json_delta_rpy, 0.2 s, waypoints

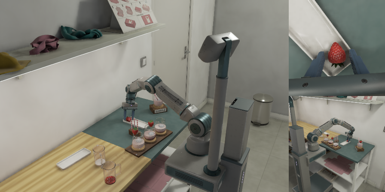R 684 -145 28, -3 26 -97, 58 79 19, 50. Base. Camera -399 1248 1015, 51 -76 -42, -84 -55 -2

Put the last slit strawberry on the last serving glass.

{"arm": {"position": {"x": 0.0, "y": -0.2, "z": -0.2}, "grip": 0.42}}
